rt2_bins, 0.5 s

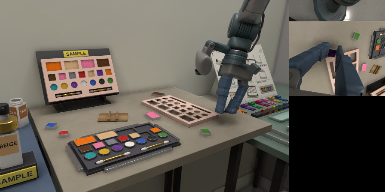R 291 -358 45, 5 33 -94, 69 67 27, 21. Base. Camera 132 315 291, 51 -80 -31, -84 -55 2

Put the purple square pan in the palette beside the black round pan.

0 146 157 131 129 129 201 208 128 128 128
